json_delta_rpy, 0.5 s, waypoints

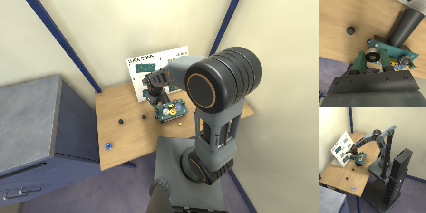R 369 226 145, 0 1 -100, 80 -59 -1, 36. Base. Head 5 60. Camera 7 172 716, 50 4 -86, 8 -100 0

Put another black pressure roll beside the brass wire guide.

{"arm": {"position": {"x": 5.2, "y": -51.5, "z": -13.2}, "rotation": {"roll": -0.5, "pitch": 0.1, "yaw": 0.1}, "grip": 0.30}, "base": {"forward": 0.1, "left": 0.0, "turn_left": 0.0}}
